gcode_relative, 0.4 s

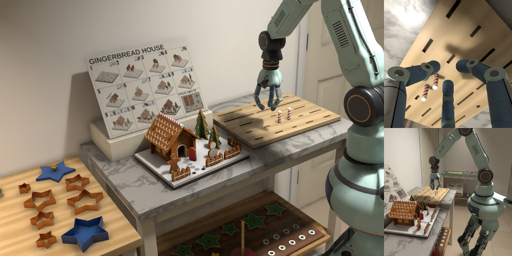R 314 -279 980, 2 2 -100, 82 -57 0, 28, tips 0 -22 146, 19 11 147, -19 11 146. Camera 101 1226 1628, 30 -85 -44, -95 -31 -5

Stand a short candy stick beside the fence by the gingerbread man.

G91 G1 X-30.1 Y-56.4 Z-13.6 A-0.7 B0.4 C-6.7 S28.1
